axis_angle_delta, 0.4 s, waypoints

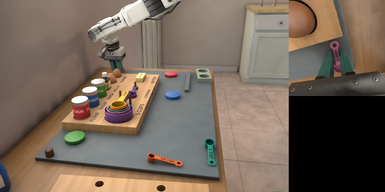R 887 -327 31, -6 -19 -98, 99 -12 -4, 20. Base. Camera 502 810 436, 20 -89 -41, -98 -20 -4

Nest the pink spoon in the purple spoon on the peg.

position: -0.1 0.0 0.7; rotation: 0.01 0.00 1.00 0.5; gripper: 0.9
base: 0.0 0.0 0.0
